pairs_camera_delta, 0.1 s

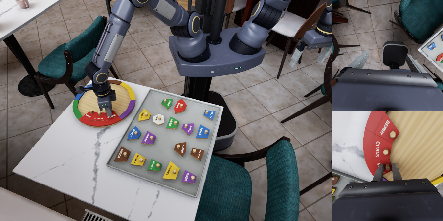R -254 3 968, 0 64 77, -21 -75 62, 24. L 527 -185 810, 0 64 77, -98 17 -14, 110. Base. Camera 1532, 0 -64 -77

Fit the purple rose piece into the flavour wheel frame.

R: position x=+0 y=-5 z=-6 | L: position x=+0 y=+0 z=+0 | base forward=+0 left=+0 turn_left=+0.0
